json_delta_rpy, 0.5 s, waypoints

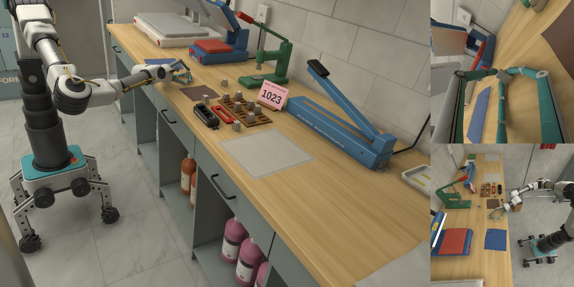R 649 -255 885, 90 36 -24, -23 -8 -97, 27, tips 0 -18 198, 19 9 198, -19 8 199. Base. Camera -37 -1498 1424, 49 68 -55, 84 -54 8

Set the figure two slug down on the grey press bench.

{"arm": {"position": {"x": -1.4, "y": -0.8, "z": 3.9}, "grip": 0.23, "thumb": {"thumb_x": 0.0, "thumb_y": -9.4, "thumb_z": 0.5}, "index": {"index_x": 7.1, "index_y": 4.9, "index_z": 0.6}, "middle": {"middle_x": -7.0, "middle_y": 4.7, "middle_z": 0.6}}, "base": {"forward": -0.2, "left": 0.8, "turn_left": 0.0}}
